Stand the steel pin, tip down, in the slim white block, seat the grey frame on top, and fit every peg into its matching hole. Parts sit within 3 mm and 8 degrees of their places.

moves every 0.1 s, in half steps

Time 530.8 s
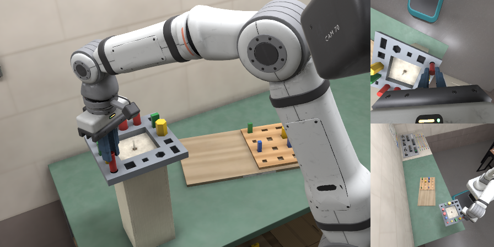C534 R443652437497600502444500417014e523568393

R500512500502500501500
hold
hold
hold
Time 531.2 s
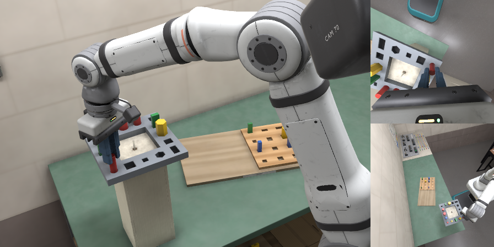C534 R443653436497600502445500417014e523568393

R499504502
R499508502
R499512502
R499510502
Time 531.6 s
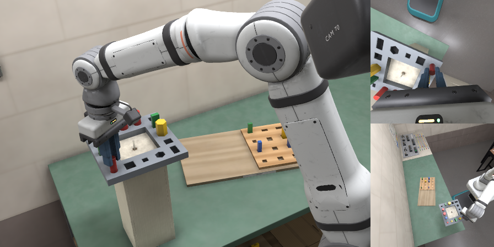C534 R443655436497600502444500417014e523568393

hold
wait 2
R500502500500500500520
hold
hold
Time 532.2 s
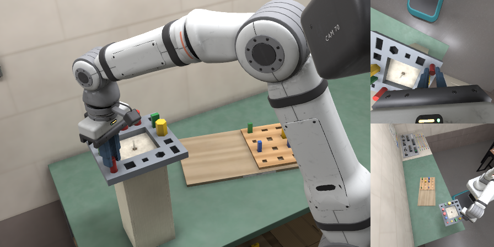C534 R443655437497600502444500417020e523568393

R500500500
hold
hold
R500490500
